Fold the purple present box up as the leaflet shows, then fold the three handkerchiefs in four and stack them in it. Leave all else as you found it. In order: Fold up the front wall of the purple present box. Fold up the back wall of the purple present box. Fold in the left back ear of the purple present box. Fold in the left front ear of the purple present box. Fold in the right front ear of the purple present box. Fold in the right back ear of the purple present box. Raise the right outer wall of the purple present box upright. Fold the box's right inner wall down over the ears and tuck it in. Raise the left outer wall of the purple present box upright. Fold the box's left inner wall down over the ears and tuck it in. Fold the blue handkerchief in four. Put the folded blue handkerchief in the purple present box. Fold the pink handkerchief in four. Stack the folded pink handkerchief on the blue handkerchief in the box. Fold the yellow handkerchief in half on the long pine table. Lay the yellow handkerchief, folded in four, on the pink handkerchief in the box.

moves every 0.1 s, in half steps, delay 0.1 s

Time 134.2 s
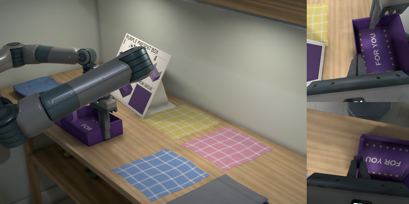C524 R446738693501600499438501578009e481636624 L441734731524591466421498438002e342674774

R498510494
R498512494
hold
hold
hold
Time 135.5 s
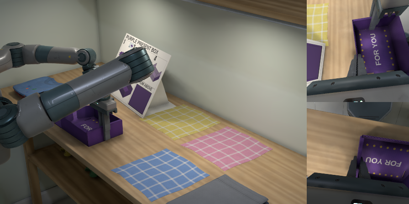C524 R446739693501600499438501579010e481637625 L441734731525591467421499438002e342674774

hold
R498504494498500498492 L498496500502502502515
R500500496 L498494500502502502518
R500498496 L498488500
L498480498
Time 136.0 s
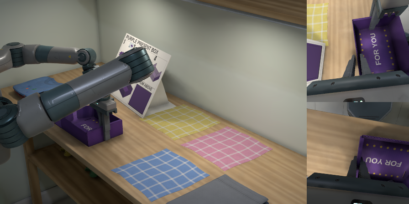C524 R446739693501600499438501579009e481637625 L441733732524591467421499439020e342674774

L496468502500500500500
L492454507
L489442511
L485436515
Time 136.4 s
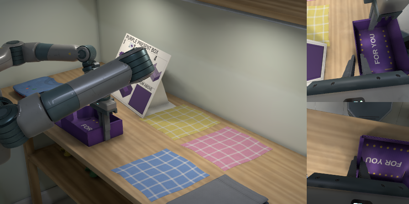C524 R446739692501600499438502579009e481637624 L440730732524591467421499439020e342672774

L481446519498496500500
L477460522494492502497
L468478526488486507500e471494510
Re497498508 L458488531483480509495e461502517
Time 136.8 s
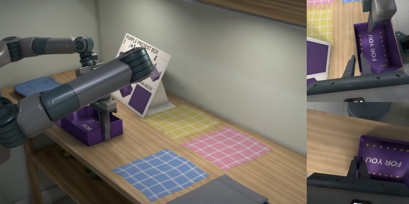C524 R446739692501600499438502579009e481637625 L438721735524591466422498438017e339668776

L446494536477474512500e447508518
L435496542475472514496
L423498547473470514500
L419498552471468514500
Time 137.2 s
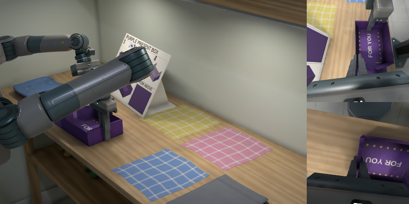C524 R446739692501600499438502579009e481636625 L431719740524588460431486429006e331668778

L417496552471466516500
L417498550469466516497
L419502548469464516500
L421506547469464516500
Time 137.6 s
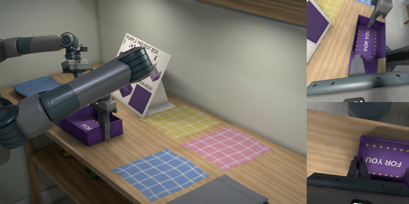C524 R446739692501600499438502579009e481636624 L420719748525584452444472422000e316671781

L421512547469464516500
R500500498 L421518547467464518500
L423522545467464518500e418520498
L425524541469464518500
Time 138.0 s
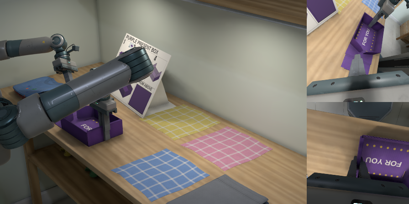C524 R446739693501600499438502579009e481637624 L406721757529576442465452420000e302675782

L432526537471464516500
L440528530471466516500
R500500498500500500500 L452526525471466514500
R500500498502500502500 L461524519473468514500
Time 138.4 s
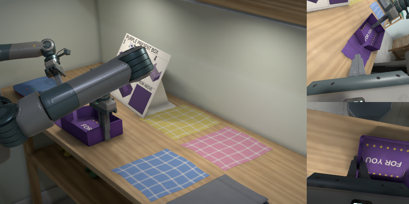C524 R446739693501600499438502579009e481636625 L394725763534568436486436424000e290678782

R500500496506500506500 L473520510475470514500
R502498496509500507500 L480516503475472514500
R502498496511500509500 L488514501477474514500
R502498496513500509500 L490514499479476511500
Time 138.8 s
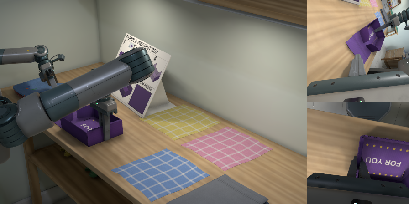C524 R445739693500600501438499579009e482637622 L389729766540562433502426433000e282681780

R500498498515500511500 L494512498481476511500
R500498498515500511500 L494512498483478509500
R500498498517500513500 L496510498483480509500
R500498496515500513500 L498508498484482507500
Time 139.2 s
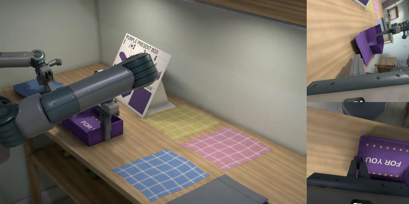C524 R446739693494599508438490578009e485640616 L388732766546556431517419445000e279683779

R500498496515500511500 L498508496484482507500
R500498496513500509500 L498508496486484507500
R500498498511500507500 L498508498486484507500
R500498498508500505500 L498506498488486507500
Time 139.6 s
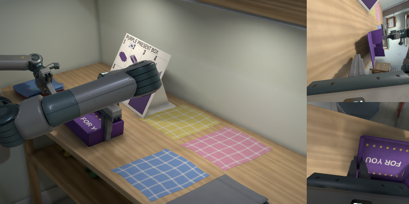C524 R446739692488598515439481577009e487643609 L388733766550553431524415453000e276684779

L500504498
R500498498 L500502498496494502500
hold
R500498498500502502500
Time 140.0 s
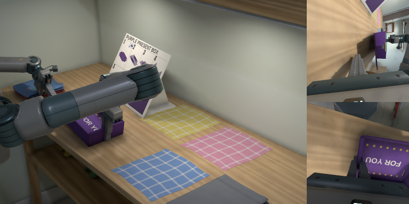C524 R446739692485597519440476576009e488645606 L387734766553550432531414460000e274685778

hold
hold
hold
hold
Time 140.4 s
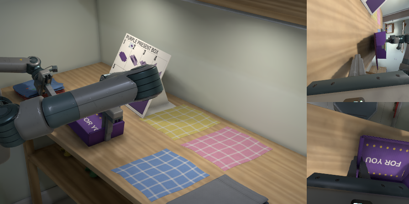C524 R446739692485597519441476577009e488645606 L387734766554550432531413461000e274685778

hold
R500498496 L502496496
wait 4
L507500487
L514500477
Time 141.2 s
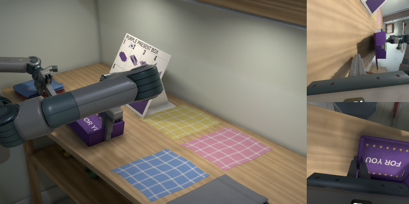C524 R446739692485597519441476577009e488645606 L388734766554550432531413461000e274685778

L526502464
L531502456
L539504447
L544504441
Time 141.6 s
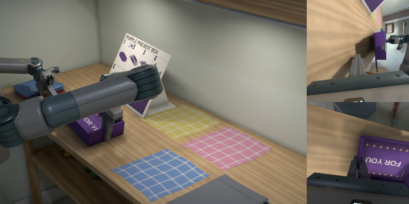C524 R446739692485597519441476577009e488645606 L390735762554550432531413460000e276686778

L550502437e537502508
L550502435
L546500439
L540500443
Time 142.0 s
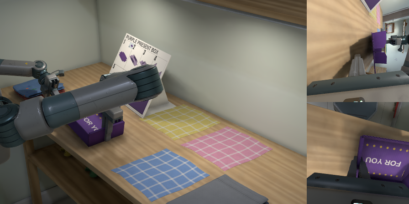C524 R446739692485597519441476577009e488645606 L398736752553550432531413460000e280686779

L535498452
L528498462
L518498475
hold
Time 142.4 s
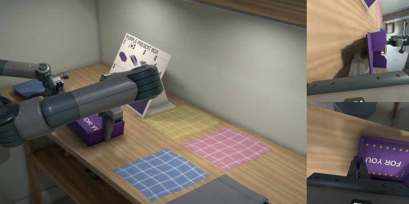C524 R446739692485597519441476577009e488645606 L404736745553550432531414460000e285687780

hold
hold
hold
R500498498500500498500
R500498498498500496500 L500496498
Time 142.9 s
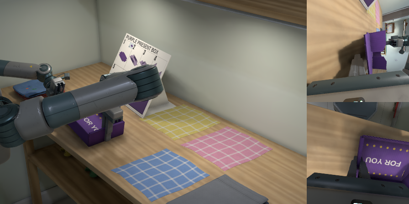C524 R446739692485597519441476577009e488645606 L405736743554550432531413460000e286687780

R500498498496498494500
R498498498494500494500 L500494498500500502500
R498500498492500495500 L500494498502500502500
R498500498489500493500e488482535
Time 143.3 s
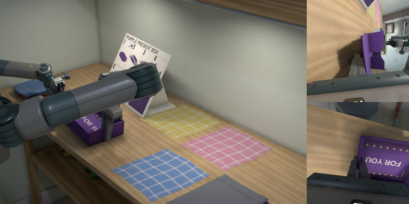C524 R446739692487598517440479577009e488644608 L406736743553550432531414461000e286687780

R500500498487500491500 L500494498
R500500498487500489500 L498494498502500502500
R500500500487500489500 L498494498
R500500498485500489500 L500494498502500502500
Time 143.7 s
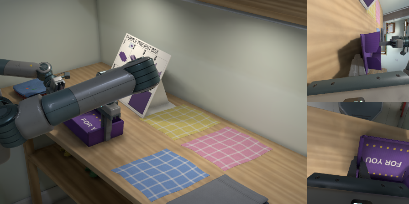C524 R446739692491599511439486578009e486641613 L406735743553551433532414460000e286686780

R500500496485500487500 L500492496
R500500496483500487500 L502490496
R500502496483500485500 L502490496502500502500
R500504496481500485500
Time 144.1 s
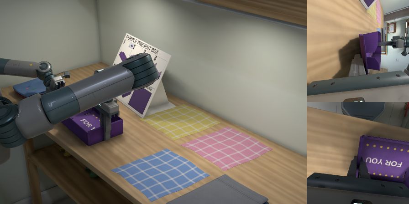C524 R446738693494600508439491579009e484639616 L405735743553552433532415459000e286686780

hold
R502506494483500487500 L502490494
L503488492
R502504494 L505484490
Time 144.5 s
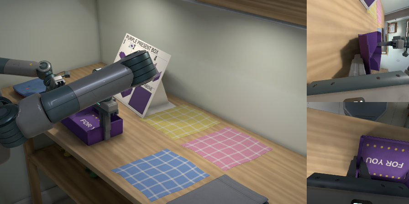C524 R445738693497600504439495579011e483638619 L405734743552553433533415459000e286685780

L509482487502500500500
L511480485504502502500
L513478483506502504500
L515480481
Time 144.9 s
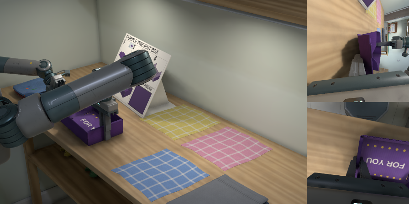C524 R446738692498600503439496579013e483638620 L406733743552554434533416458000e286684781

L514480477506500504500
L516480475506500504500
L518482473506500506500
L520482471508500505500
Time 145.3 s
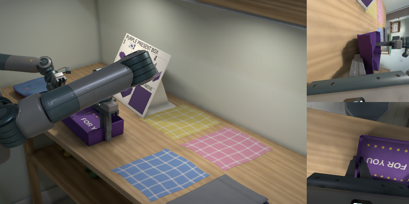C524 R446739692498600503439496579015e483638620 L407731742551557435535418455000e288682781

L522486468508500505500
L522490466506500506500
L524490466506500504500
L524492464504500504500
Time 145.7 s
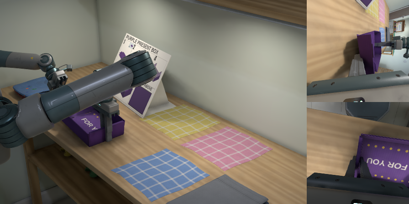C524 R447739691498600502439497579016e483638619 L408729741549561438538421452000e290679782

L524492464506500504500
L522494464
hold
L520498467
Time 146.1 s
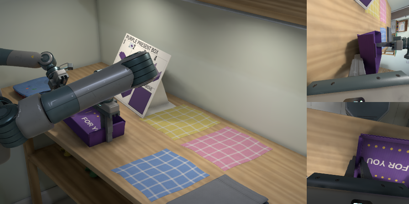C524 R447739690498600503439496579017e484638618 L409728740548564440539423450000e291677782

L518500467502502502500
hold
hold
L518500469
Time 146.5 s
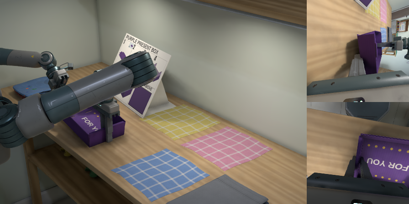C524 R447739690498600503439496579017e484638618 L409728739548564440540423450000e292676782

hold
hold
L510502477498502500500
L503504486496502498500
L496508496494500494500
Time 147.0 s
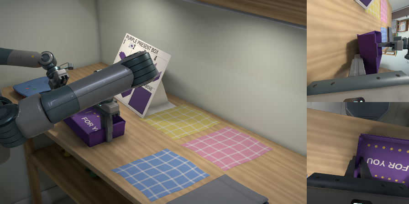C524 R447739690498600503439496579017e484638618 L409728739548564440539423450000e292676782

L490512505489500493500e486524497
L489516509487500491500e486526497
L487518513487500491500e484530495
L485516515489502491500
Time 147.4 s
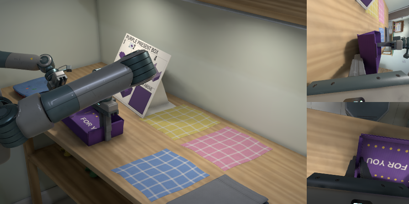C524 R446739692498600502439497579015e483638621 L407730741550559437537419454000e289680781

R500502496 L485512517
R500504494491500493495 L481512521494500494500
L478512526
R502504494489500493496 L472512534496500496500
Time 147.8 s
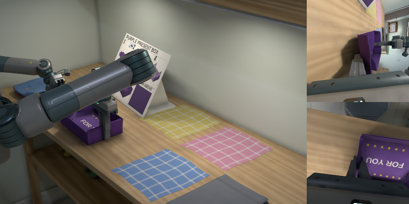C524 R445738693498600503438497579011e482637621 L405733744552554433533416458000e286684781

L467512538496500496500
R502500496494500494496 L465510542496500496500
L463508545
L465504542
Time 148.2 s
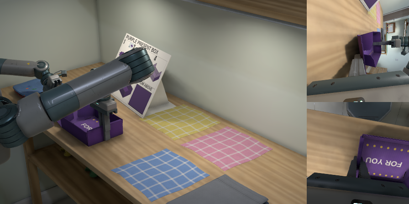C524 R446739692501600499439501579009e481637624 L400735750553551432531414460000e282686780

L468502536
L474500530
L478500526
hold
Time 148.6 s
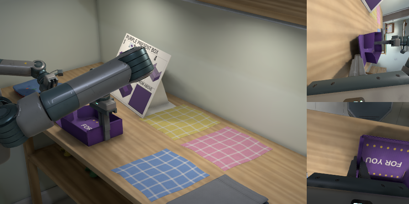C524 R446739692501600499439502579009e481636625 L396736756553550432531413461000e278686779

hold
L498498500
hold
hold
R500500496500500500510
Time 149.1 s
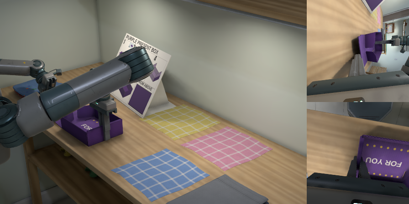C524 R446739692501600499439502579009e481636625 L393736759553550432531413461000e277686779

R500500496500500500507
hold
R500498498
R500498498500500500510
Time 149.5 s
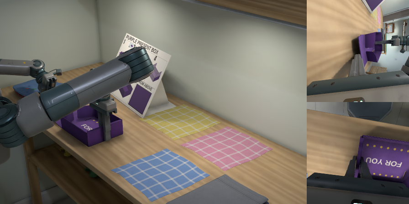C524 R446739692501600499439502579016e481637625 L393736759553550432531414461000e277686779

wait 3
R500498498
R500496498
R500494498
R500494498500500500503
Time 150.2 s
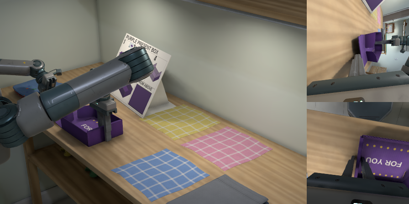C524 R446739692501600498439502579026e481637625 L393736759553550432531414460000e277686779

hold
hold
hold
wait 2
R500484496
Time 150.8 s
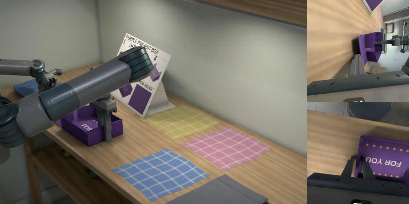C524 R446739692501600498439502579029e481636625 L393736759553550432531414460000e277686779

R500468496
R500446496
R498430496e489462487
R494422500e485456489
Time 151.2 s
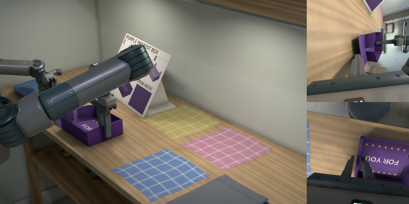C524 R446734692501600498438502579029e481634623 L393736759553550432531414460000e277686779

R490422505
R483448513
R479476519
R483500517
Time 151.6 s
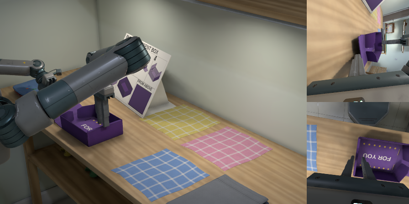C524 R444723694501600499439502579029e478628622 L393736759553550432531414460000e277686779

R491510511
R496512502
R500512498
R500514496
